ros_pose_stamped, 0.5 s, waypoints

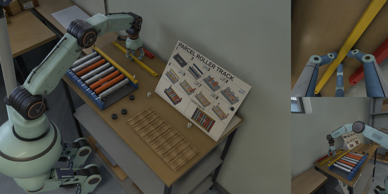R 569 260 15, -1 1 -100, 96 28 -1, 30, tips 0 -14 146, 23 15 147, -23 15 146. Base. Camera 83 -930 1108, 28 60 -75, 90 -43 0
pose: {position: {x: 0.5689, y: 0.2597, z: 0.0153}, orientation: {x: -0.601, y: -0.799, z: 0.000, w: 0.005}}
gripper: {position: 0.0298}
thumb: {thumb_x: 0.0000, thumb_y: -0.0144, thumb_z: 0.1464}
index: {index_x: 0.0231, index_y: 0.0147, index_z: 0.1468}
middle: {middle_x: -0.0226, middle_y: 0.0145, middle_z: 0.1464}
base: {forward: 0.0000, left: 0.0000, turn_left: 0.000}

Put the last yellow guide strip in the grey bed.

pose: {position: {x: 0.5541, y: 0.2559, z: 0.0797}, orientation: {x: -0.546, y: -0.838, z: 0.000, w: 0.005}}
gripper: {position: 0.0151}
thumb: {thumb_x: 0.0000, thumb_y: -0.0046, thumb_z: 0.1420}
index: {index_x: 0.0215, index_y: 0.0064, index_z: 0.1450}
middle: {middle_x: -0.0204, middle_y: 0.0059, middle_z: 0.1446}
